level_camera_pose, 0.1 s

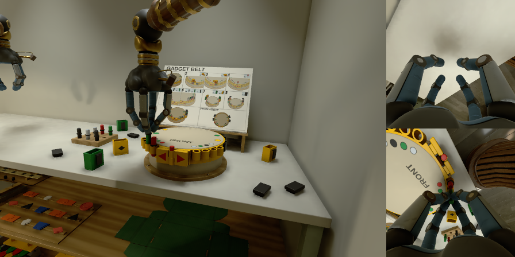R -129 154 608, 0 100 0, -100 0 3, 10, tips 0 -13 179, 14 0 178, 0 16 179, -16 0 179. L -888 87 1010, 0 100 0, 97 0 -23, 50, tips 0 35 179, 34 0 178, 0 -35 179, -35 0 179. Base. Camera 303, 1 25 97, 100 -4 0
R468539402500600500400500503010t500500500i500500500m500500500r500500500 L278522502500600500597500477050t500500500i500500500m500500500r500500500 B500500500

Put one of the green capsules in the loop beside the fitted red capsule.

R468539402500600500400500503000t500513492i484500490m499480489r518500490 L278522503500600500597500477050
